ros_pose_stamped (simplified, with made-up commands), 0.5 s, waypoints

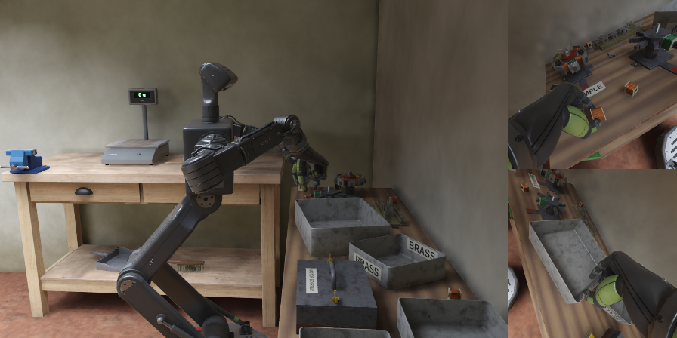R 339 -310 215, -1 0 -100, 87 50 -1, 13, tips 15 27 124, 15 67 126, 7 43 74, -10 40 66, -21 39 60. L 408 378 50, -8 -33 -94, -97 24 0, 8, tips 15 -31 123, 15 -64 125, 7 -44 65, -10 -41 58, -21 -41 52. Base. Camera 128 -1639 562, 3 98 -21, 100 -3 -2
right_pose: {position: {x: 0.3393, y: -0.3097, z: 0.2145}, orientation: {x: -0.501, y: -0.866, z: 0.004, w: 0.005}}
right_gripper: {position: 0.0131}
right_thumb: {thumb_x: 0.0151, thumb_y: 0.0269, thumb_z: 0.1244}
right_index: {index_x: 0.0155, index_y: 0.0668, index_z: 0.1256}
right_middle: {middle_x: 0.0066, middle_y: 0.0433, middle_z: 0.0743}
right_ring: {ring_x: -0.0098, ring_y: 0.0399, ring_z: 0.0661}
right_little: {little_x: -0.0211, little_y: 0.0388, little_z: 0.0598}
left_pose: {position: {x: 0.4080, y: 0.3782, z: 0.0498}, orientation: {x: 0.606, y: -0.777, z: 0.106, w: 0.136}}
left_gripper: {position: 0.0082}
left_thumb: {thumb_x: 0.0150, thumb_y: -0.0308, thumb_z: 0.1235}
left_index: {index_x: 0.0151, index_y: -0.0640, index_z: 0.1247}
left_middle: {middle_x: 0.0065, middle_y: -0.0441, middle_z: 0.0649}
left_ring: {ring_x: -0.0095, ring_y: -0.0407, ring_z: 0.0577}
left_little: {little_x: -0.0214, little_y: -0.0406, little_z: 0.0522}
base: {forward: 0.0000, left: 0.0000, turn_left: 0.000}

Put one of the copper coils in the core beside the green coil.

right_pose: {position: {x: 0.3386, y: -0.3104, z: 0.2146}, orientation: {x: -0.501, y: -0.866, z: 0.004, w: 0.005}}
right_gripper: {position: 0.0130}
right_thumb: {thumb_x: 0.0153, thumb_y: 0.0268, thumb_z: 0.1244}
right_index: {index_x: 0.0159, index_y: 0.0665, index_z: 0.1256}
right_middle: {middle_x: 0.0066, middle_y: 0.0433, middle_z: 0.0740}
right_ring: {ring_x: -0.0099, ring_y: 0.0399, ring_z: 0.0661}
right_little: {little_x: -0.0216, little_y: 0.0386, little_z: 0.0598}
left_pose: {position: {x: 0.4135, y: 0.2915, z: 0.0979}, orientation: {x: 0.723, y: -0.675, z: 0.105, w: 0.104}}
left_gripper: {position: 0.0000}
left_thumb: {thumb_x: 0.0166, thumb_y: -0.0495, thumb_z: 0.1174}
left_index: {index_x: 0.0180, index_y: -0.0451, index_z: 0.1178}
left_middle: {middle_x: 0.0066, middle_y: -0.0451, middle_z: 0.0629}
left_ring: {ring_x: -0.0102, ring_y: -0.0434, ring_z: 0.0557}
left_little: {little_x: -0.0211, little_y: -0.0408, little_z: 0.0519}
